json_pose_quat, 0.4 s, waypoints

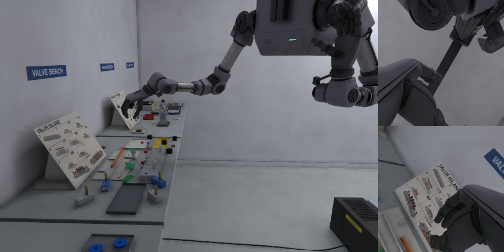R 532 -501 274, 18 -19 -96, 97 -14 21, 21, tips 15 29 125, 22 65 125, 5 65 125, -11 40 67, -27 37 60. L 244 277 647, 76 -17 62, 61 -13 -78, 96, tips 15 12 123, 26 -105 124, 5 -106 125, -16 -106 122, -40 -102 103. Base. Camera 1031 728 545, -55 -80 -24, -82 57 1
{"right": {"position": [0.532, -0.501, 0.274], "rotation": [0.134, 0.756, 0.641, 0.009], "gripper": 0.021, "thumb": [0.015, 0.029, 0.125], "index": [0.022, 0.065, 0.125], "middle": [0.005, 0.065, 0.125], "ring": [-0.011, 0.040, 0.067], "little": [-0.027, 0.037, 0.060]}, "left": {"position": [0.244, 0.277, 0.647], "rotation": [0.563, -0.271, 0.341, -0.702], "gripper": 0.096, "thumb": [0.015, 0.012, 0.123], "index": [0.026, -0.105, 0.124], "middle": [0.005, -0.106, 0.125], "ring": [-0.016, -0.106, 0.122], "little": [-0.040, -0.102, 0.103]}, "base": [0.000, 0.000, 0.000]}

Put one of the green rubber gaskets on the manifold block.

{"right": {"position": [0.533, -0.501, 0.274], "rotation": [0.134, 0.756, 0.641, 0.010], "thumb": [0.015, 0.029, 0.124], "index": [0.022, 0.065, 0.126], "middle": [0.005, 0.064, 0.125], "ring": [-0.011, 0.040, 0.066], "little": [-0.027, 0.038, 0.060]}, "left": {"position": [0.245, 0.278, 0.647], "rotation": [0.563, -0.270, 0.340, -0.703]}, "base": [-0.008, -0.017, 0.045]}
